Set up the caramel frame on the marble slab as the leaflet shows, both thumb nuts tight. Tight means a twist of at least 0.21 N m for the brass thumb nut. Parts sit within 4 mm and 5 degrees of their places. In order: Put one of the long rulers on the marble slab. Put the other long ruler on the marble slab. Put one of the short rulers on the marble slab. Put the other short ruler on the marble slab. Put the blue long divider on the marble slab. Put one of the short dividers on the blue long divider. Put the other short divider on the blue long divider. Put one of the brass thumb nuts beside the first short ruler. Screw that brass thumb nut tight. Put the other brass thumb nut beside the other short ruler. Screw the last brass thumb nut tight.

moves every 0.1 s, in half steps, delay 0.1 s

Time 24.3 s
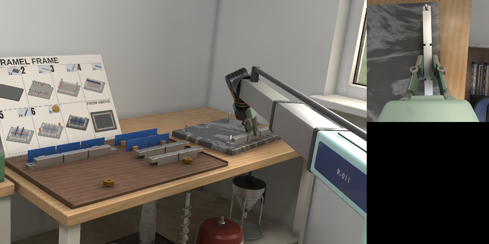C515 R568618679536582545578501437020e553572629

R502514498
R500512498498500500500
hold
hold
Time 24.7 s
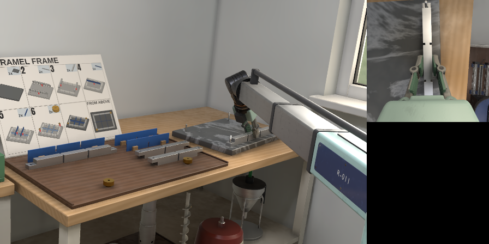C515 R568620679536582545578500437020e553574629

hold
hold
R500498500500500500500
hold
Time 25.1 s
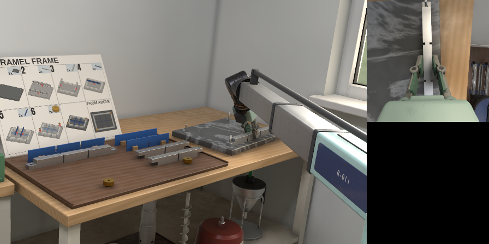C515 R568620679536582545578500437020e553574629

hold
hold
R500500500500500500514
hold
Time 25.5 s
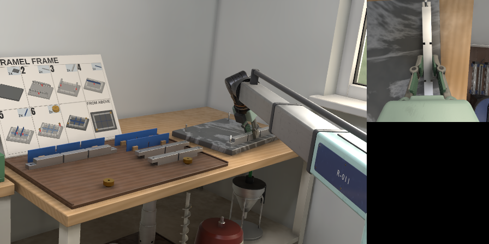C515 R568620679536582545578500437020e553574629

hold
hold
hold
hold
